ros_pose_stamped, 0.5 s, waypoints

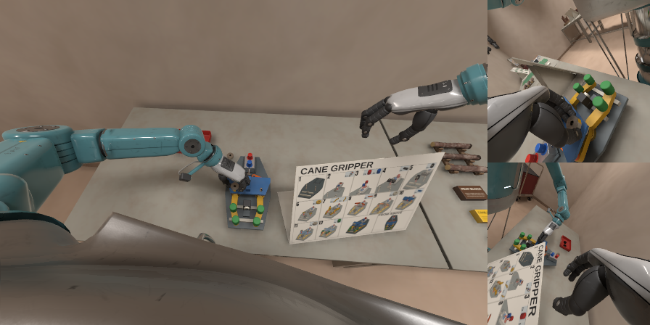R 464 -210 1112, 0 0 -100, 19 98 0, 44, tips 15 17 124, 24 76 125, 7 76 125. L 353 120 872, 0 -3 -100, -6 100 -3, 22, tips 16 -28 125, 23 -66 125, 6 -65 126. Base. Head 16 57. Camera 112 19 1424, 52 15 -84, 27 -96 0
right_pose: {position: {x: 0.4637, y: -0.2098, z: 1.1117}, orientation: {x: 0.095, y: 0.995, z: 0.001, w: 0.002}}
right_gripper: {position: 0.0437}
right_thumb: {thumb_x: 0.0150, thumb_y: 0.0174, thumb_z: 0.1244}
right_index: {index_x: 0.0237, index_y: 0.0762, index_z: 0.1252}
right_middle: {middle_x: 0.0068, middle_y: 0.0759, middle_z: 0.1252}
left_pose: {position: {x: 0.3532, y: 0.1204, z: 0.8720}, orientation: {x: -0.028, y: 0.999, z: -0.015, w: 0.001}}
left_gripper: {position: 0.0218}
left_thumb: {thumb_x: 0.0155, thumb_y: -0.0284, thumb_z: 0.1246}
left_index: {index_x: 0.0234, index_y: -0.0659, index_z: 0.1251}
left_middle: {middle_x: 0.0064, middle_y: -0.0647, middle_z: 0.1257}
base: {forward: 0.0000, left: 0.0000, turn_left: 0.000}
head: {pan: 0.278, tilt: 1.001}

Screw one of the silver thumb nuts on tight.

right_pose: {position: {x: 0.4637, y: -0.2096, z: 1.1121}, orientation: {x: 0.095, y: 0.995, z: 0.002, w: 0.002}}
right_gripper: {position: 0.0436}
right_thumb: {thumb_x: 0.0153, thumb_y: 0.0170, thumb_z: 0.1243}
right_index: {index_x: 0.0237, index_y: 0.0760, index_z: 0.1252}
right_middle: {middle_x: 0.0067, middle_y: 0.0766, middle_z: 0.1250}
left_pose: {position: {x: 0.3521, y: 0.1200, z: 0.8719}, orientation: {x: 0.493, y: 0.870, z: -0.015, w: -0.008}}
left_gripper: {position: 0.0073}
left_thumb: {thumb_x: 0.0167, thumb_y: -0.0497, thumb_z: 0.1176}
left_index: {index_x: 0.0221, index_y: -0.0560, index_z: 0.1222}
left_middle: {middle_x: 0.0062, middle_y: -0.0547, middle_z: 0.1220}
base: {forward: 0.0000, left: 0.0001, turn_left: 0.000}
